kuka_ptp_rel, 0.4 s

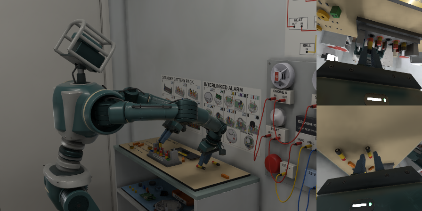R joints 93 43 -118 75 -52 60 -85, 520 -220 48, -8 43 -90, -98 -19 0, 25. L joints 87 0 -115 36 -46 111 35, 460 62 97, -71 0 -70, 0 -100 0, 13. Torso joints 396. Base. Camera -473 -1561 646, 48 85 -19, 87 -50 -3

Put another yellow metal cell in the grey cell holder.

R: PTP_REL {A1 -2.29, A2 -0.76, A3 0.23, A4 -1.34, A5 -0.22, A6 -1.31, A7 -1.02}
L: PTP_REL {A1 -0.95, A2 -0.30, A3 -0.39, A4 -0.35, A5 -0.58, A6 -0.57, A7 -0.13}
L: GRIP(0.0)
